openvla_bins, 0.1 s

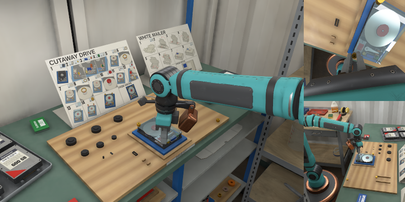R 44 133 900, -1 86 51, 19 -50 85, 14. Base. Camera 647, 1 -86 -51

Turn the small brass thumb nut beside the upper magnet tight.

128 128 128 128 139 134 22 128 128 128
